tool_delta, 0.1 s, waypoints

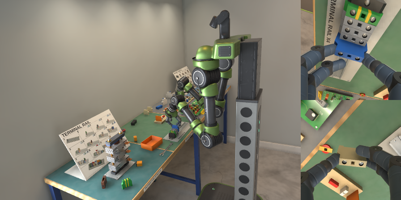R 201 658 1809, 1 100 0, 33 0 -95, 29, tips 0 -24 145, 12 16 144, -12 28 147. L 114 699 1514, 18 95 26, -94 9 33, 28, tips 0 24 145, 12 -28 147, -12 -14 143. Base. Camera 779, -3 31 95, 99 10 0

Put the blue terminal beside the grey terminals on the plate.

R499501500499499501485t500508498i500500500m500484496 L510503520498498499485t500488496i500519494m500500500 B500500500
